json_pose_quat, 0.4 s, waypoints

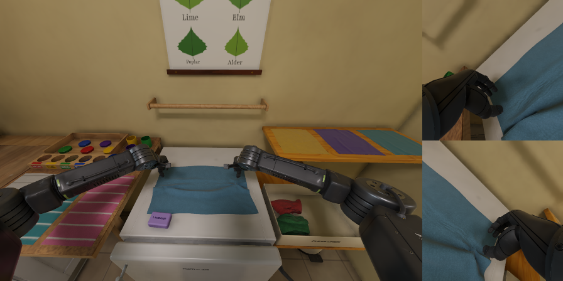R 589 -118 177, 1 0 -100, 100 0 1, 27, tips 11 19 104, 18 60 107, 3 58 105, -11 59 102, -23 61 92. L 594 215 178, 1 0 -100, -100 0 -1, 28, tips 11 -19 105, 19 -60 105, 3 -60 105, -10 -60 103, -23 -62 92. Base. Head 0 34. Camera 143 0 662, 82 0 -57, 0 -100 0
{"right": {"position": [0.589, -0.118, 0.177], "rotation": [0.005, 0.706, 0.708, 0.002], "gripper": 0.027, "thumb": [0.011, 0.019, 0.104], "index": [0.018, 0.060, 0.107], "middle": [0.003, 0.058, 0.105], "ring": [-0.011, 0.059, 0.102], "little": [-0.023, 0.061, 0.092]}, "left": {"position": [0.594, 0.215, 0.178], "rotation": [0.006, -0.707, 0.707, -0.004], "gripper": 0.028, "thumb": [0.011, -0.019, 0.105], "index": [0.019, -0.060, 0.105], "middle": [0.003, -0.060, 0.105], "ring": [-0.010, -0.060, 0.103], "little": [-0.023, -0.062, 0.092]}, "base": [0.000, 0.000, 0.000], "head": [-0.001, 0.600]}

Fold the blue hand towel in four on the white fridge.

{"right": {"position": [0.585, -0.118, 0.174], "rotation": [0.008, 0.706, 0.708, 0.005], "gripper": 0.037, "thumb": [0.013, 0.015, 0.105], "index": [0.018, 0.063, 0.106], "middle": [0.003, 0.063, 0.105], "ring": [-0.011, 0.064, 0.102], "little": [-0.023, 0.066, 0.092]}, "left": {"position": [0.588, 0.214, 0.175], "rotation": [0.008, -0.707, 0.707, -0.007], "gripper": 0.038, "thumb": [0.013, -0.015, 0.105], "index": [0.018, -0.063, 0.105], "middle": [0.003, -0.064, 0.106], "ring": [-0.010, -0.064, 0.103], "little": [-0.023, -0.066, 0.091]}}
